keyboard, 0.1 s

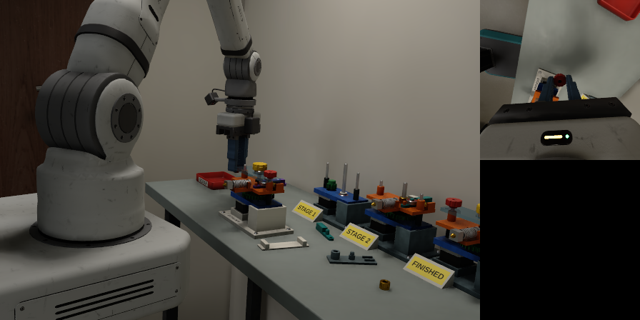R 5 245 1149, 0 100 -1, 56 1 83, 24. Base. Camera 349, 1 20 98, 100 -5 0

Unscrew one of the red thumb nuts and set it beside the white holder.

> a3 f19 w6 e9 x23
